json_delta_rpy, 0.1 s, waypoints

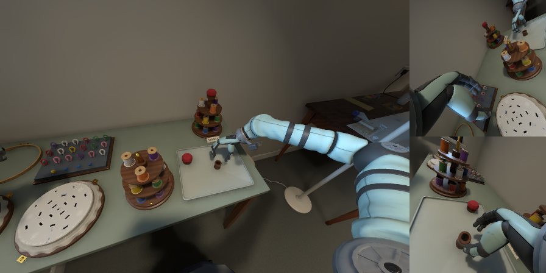R 500 -242 61, -25 24 -94, 70 71 0, 40, tips 13 13 105, 21 65 106, 6 66 105. L 466 294 272, 0 -1 -100, -82 57 0, 39, tips 12 -13 104, 20 -65 105, 5 -65 105. Base. Head -20 31. Camera 211 -30 519, 64 -29 -71, -33 -94 9

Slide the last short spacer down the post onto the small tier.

{"right": {"position": {"x": -2.8, "y": 3.0, "z": -9.5}, "grip": 0.47, "thumb": {"thumb_x": 0.0, "thumb_y": 1.9, "thumb_z": 0.0}, "index": {"index_x": -0.5, "index_y": -2.0, "index_z": 0.0}, "middle": {"middle_x": 0.0, "middle_y": -0.7, "middle_z": 0.0}}, "left": {"position": {"x": 0.4, "y": 0.5, "z": -0.2}, "rotation": {"roll": -0.2, "pitch": 0.1, "yaw": 0.2}, "grip": 0.49, "thumb": {"thumb_x": 0.1, "thumb_y": 0.0, "thumb_z": 0.0}, "index": {"index_x": 0.0, "index_y": -0.7, "index_z": 0.0}, "middle": {"middle_x": 0.0, "middle_y": 0.3, "middle_z": 0.0}}, "base": {"forward": -0.4, "left": -0.9, "turn_left": 0.0}, "head": {"pan": 0.4, "tilt": 0.0}}
